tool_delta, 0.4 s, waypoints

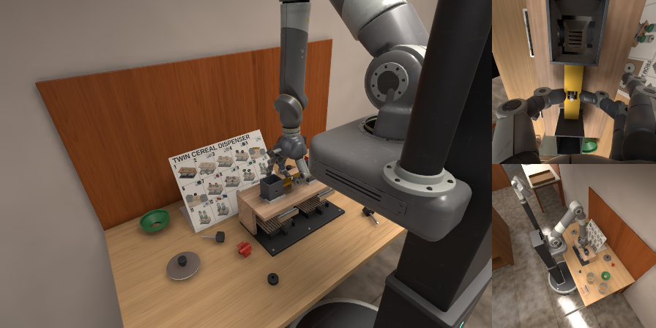R 123 502 777, 1 100 -1, -54 1 84, 21, tips 0 -25 157, 30 94 176, 0 19 159, -30 95 176. Base. Camera 678, -4 48 88, 100 8 0

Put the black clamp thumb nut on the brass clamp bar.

R500500508498500500486t500514493i500501500m500476486r500500500 B500500500
